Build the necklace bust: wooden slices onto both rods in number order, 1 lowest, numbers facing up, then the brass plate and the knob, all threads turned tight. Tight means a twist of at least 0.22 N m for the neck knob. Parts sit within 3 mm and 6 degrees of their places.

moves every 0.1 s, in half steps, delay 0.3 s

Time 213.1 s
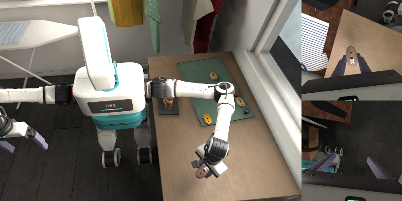C554 R368697334500600500400500492128e320664380 L557738322500600500445500583042e580680392

B490500500
B490500500
B490500500
B489500500
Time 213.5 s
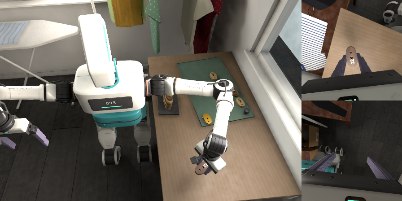C554 R368697339500600500400500492128e319664384 L556738326500600500445500583042e580680396

B489500499
B489500499
B490500500
B490500501
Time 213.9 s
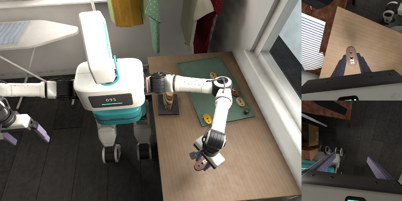C554 R368697343500600500400500492128e319664389 L556738330500600500445500583042e580680401

B491500500
B491500500
B491500500
B492500500
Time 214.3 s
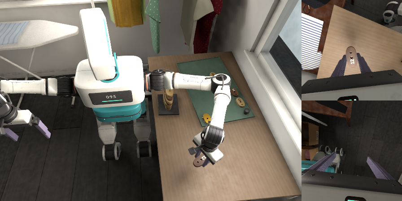C554 R367697348500600500400500492128e319664393 L555738335500600500445500583042e579680405

B493500500
B494500500
B495500500
B496500500
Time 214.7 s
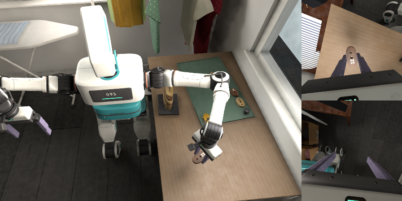C554 R367697351500600500400500492128e318664396 L555738338500600500445500583042e579680409

B496500500
hold
hold
hold
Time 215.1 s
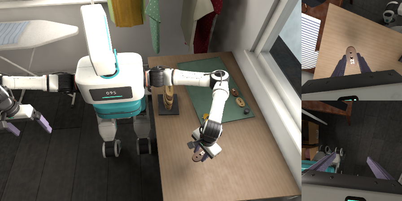C554 R367697353500600500400500492128e318664398 L555738340500600500445500583042e579680411

B499500500
hold
hold
B499500500
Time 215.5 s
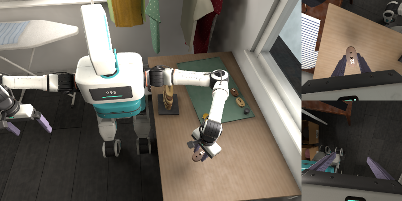C554 R367697353500600500400500492128e318664399 L555738340500600500445500583042e579680411

B498500500
B497500500
B497500500
B497500500
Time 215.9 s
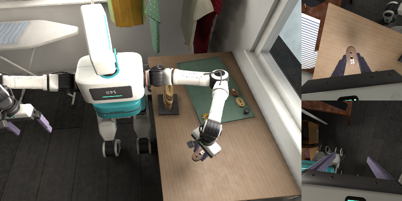C554 R367697354500600500400500492128e318664399 L555738341500600500445500583042e579680412

B497500500
B497500500
B496500500
B496500500
